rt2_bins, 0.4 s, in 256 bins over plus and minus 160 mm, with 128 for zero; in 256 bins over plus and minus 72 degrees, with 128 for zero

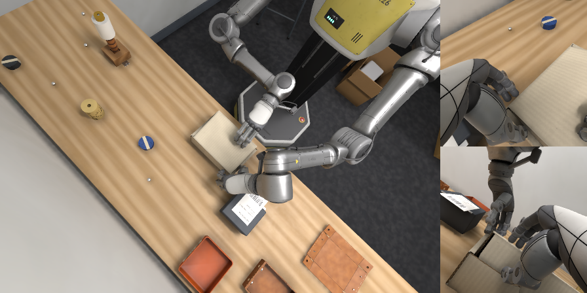R 613 28 98, 55 6 -83, 83 8 55, 43, tips 14 25 133, 25 85 136, 7 84 136, -11 83 132. L 729 74 74, -42 -27 -87, -87 41 28, 51, tips 13 -17 134, 25 -84 135, 7 -85 135, -11 -85 131. Base. Camera 923 58 825, -29 -10 -95, -69 71 14

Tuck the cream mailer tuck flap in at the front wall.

0 123 128 105 128 129 128 127 127 122 129 128 128 128 128 128 128 128 128 128 128 127 128 128 128 128 168 128 128 128 128 128 128 128 128 128 128 128 128 128 128 128
